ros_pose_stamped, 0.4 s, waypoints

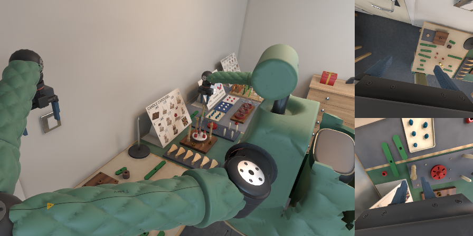R 678 -881 180, 0 0 -100, -100 -1 0, 36. L 741 363 575, 0 0 -100, 0 -100 0, 110. Base. Camera -8 764 1051, 42 -75 -50, -85 -52 6
right_pose: {position: {x: 0.6784, y: -0.8806, z: 0.1805}, orientation: {x: 0.712, y: -0.702, z: 0.000, w: 0.001}}
right_gripper: {position: 0.0361}
left_pose: {position: {x: 0.7414, y: 0.3627, z: 0.5747}, orientation: {x: -1.000, y: 0.000, z: 0.001, w: 0.001}}
left_gripper: {position: 0.1100}
base: {forward: 0.0000, left: 0.0000, turn_left: 0.000}

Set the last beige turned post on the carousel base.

right_pose: {position: {x: 0.6792, y: -0.8807, z: 0.1328}, orientation: {x: 0.712, y: -0.702, z: 0.000, w: 0.001}}
left_pose: {position: {x: 0.7416, y: 0.3626, z: 0.5745}, orientation: {x: -1.000, y: 0.000, z: 0.001, w: 0.001}}
